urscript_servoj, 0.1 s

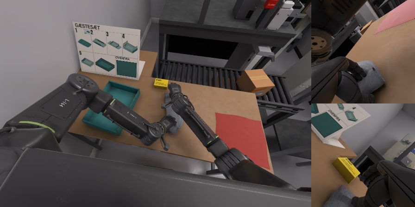R joints 20 10 -44 80 -21 -36 48, 584 -11 850, 42 10 -90, 87 22 44, 36, tips 13 15 104, 17 63 105, 3 64 105, -11 64 102, -23 65 91. L joints 64 20 -126 108 -10 -60 103, 372 -31 819, 16 -11 -98, -80 56 -20, 39, tips 12 -13 104, 18 -65 106, 3 -65 105, -11 -66 102, -23 -67 92. Torso joints 818. Base. Head 8 59. Camera 121 10 1472, 51 7 -86, 14 -99 0
servoj([0.3554, 0.1683, -0.7618, 1.4030, -0.3627, -0.6355, 0.8357]) # right
rq_move(140) # right
set_thumb([0.013, 0.015, 0.104]) # right
set_index([0.017, 0.063, 0.105]) # right
set_middle([0.003, 0.064, 0.105]) # right
set_ring([-0.011, 0.064, 0.102]) # right
set_little([-0.023, 0.065, 0.091]) # right
servoj([1.1163, 0.3462, -2.2014, 1.8921, -0.1659, -1.0428, 1.8064]) # left
rq_move(131) # left
set_thumb([0.012, -0.013, 0.104]) # left
set_index([0.018, -0.065, 0.106]) # left
set_middle([0.003, -0.065, 0.105]) # left
set_ring([-0.011, -0.066, 0.102]) # left
set_little([-0.023, -0.067, 0.092]) # left
set_torso([0.818])
set_base([0.000, 0.000, 0.0000])
set_head([0.1449, 1.0270])

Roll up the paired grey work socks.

servoj([0.3626, 0.1774, -0.7669, 1.4208, -0.3353, -0.6570, 0.8218]) # right
rq_move(150) # right
set_thumb([0.013, 0.018, 0.104]) # right
set_index([0.017, 0.061, 0.105]) # right
set_middle([0.003, 0.061, 0.105]) # right
set_ring([-0.011, 0.061, 0.102]) # right
set_little([-0.023, 0.061, 0.091]) # right
servoj([1.1160, 0.3454, -2.2015, 1.8902, -0.1646, -1.0412, 1.8063]) # left
set_index([0.018, -0.066, 0.105]) # left
set_little([-0.023, -0.068, 0.092]) # left
set_base([0.000, 0.000, 0.0001])
